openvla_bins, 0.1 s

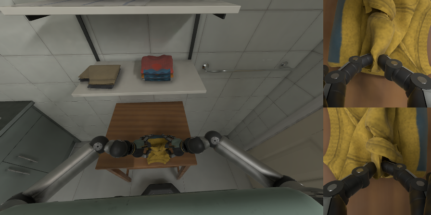R 35 258 674, -53 37 76, -7 -92 39, 3, tips 0 -9 144, 23 84 143, 0 11 147, -23 78 145. L -75 255 671, 51 31 80, 6 92 -39, 2, tips 0 9 144, 23 -77 145, 0 -11 148, -23 -77 145. Base. Head -3 49. Camera 1507, 0 -66 -75

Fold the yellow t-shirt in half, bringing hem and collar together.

128 129 127 127 128 128 0 128 128 128 128 128 128 128 128 128 128 128 128 128 128 128 128 128 128 0 128 128 128 128 128 128 128 128 128 128 128 128 128 128 128 128 128
